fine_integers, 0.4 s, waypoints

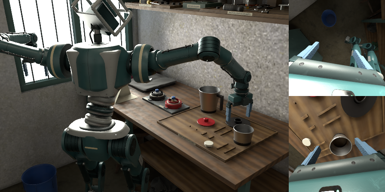R 142 -660 135, 0 1 -100, 59 -80 0, 110. L 196 476 285, -1 0 -100, 17 -99 0, 110. Base. Camera -1211 -536 779, 90 23 -38, 24 -97 -3
14219,-66041,13454,-29798,-9797,-49,11000,19552,47559,28468,-31268,-2687,104,11000,0,0,0

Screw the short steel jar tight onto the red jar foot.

11621,-68931,11101,-29500,-10662,-35,11000,19549,47554,28488,-31260,-2687,104,11000,-4,-17,-1
